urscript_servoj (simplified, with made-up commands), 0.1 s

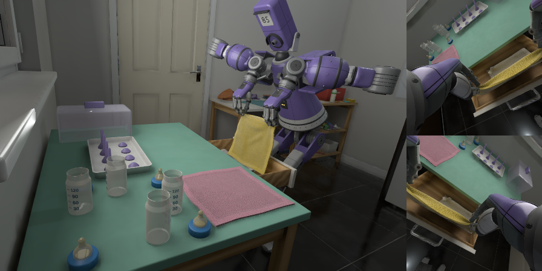R joints 138 6 -101 117 -102 83 -69, 380 93 919, -24 0 -97, 97 1 -24, 1, tips 17 42 123, 21 58 126, 3 56 126, -13 51 122. L joints 102 88 -67 139 74 -78 53, 379 285 919, -24 -1 -97, -97 -1 24, 0, tips 17 -43 123, 25 -59 126, 4 -56 125, -12 -51 122. Torso joints 356. Base. Camera 1076 985 1142, -46 -84 -30, -89 46 7
right: servoj([2.4047, 0.1116, -1.7544, 2.0373, -1.7734, 1.4458, -1.2000])
right: rq_move(253)
right: set_thumb([0.017, 0.042, 0.123])
right: set_index([0.021, 0.058, 0.126])
right: set_middle([0.003, 0.056, 0.126])
right: set_ring([-0.013, 0.051, 0.122])
left: servoj([1.7856, 1.5369, -1.1681, 2.4236, 1.2910, -1.3696, 0.9259])
left: rq_move(255)
left: set_thumb([0.017, -0.043, 0.123])
left: set_index([0.025, -0.059, 0.126])
left: set_middle([0.004, -0.056, 0.125])
left: set_ring([-0.012, -0.051, 0.122])
set_torso([0.356])
set_base([0.000, 0.000, 0.0000])

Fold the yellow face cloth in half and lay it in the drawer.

right: servoj([2.4006, 0.1166, -1.7285, 2.0191, -1.7172, 1.4490, -1.2319])
right: rq_move(255)
right: set_thumb([0.019, 0.068, 0.110])
right: set_index([0.020, 0.040, 0.118])
right: set_middle([0.004, 0.047, 0.121])
left: servoj([1.7999, 1.5279, -1.1522, 2.4048, 1.3546, -1.4170, 0.8948])
left: set_thumb([0.019, -0.068, 0.110])
left: set_index([0.020, -0.040, 0.118])
left: set_middle([0.005, -0.048, 0.121])
set_base([0.000, 0.000, -0.0002])
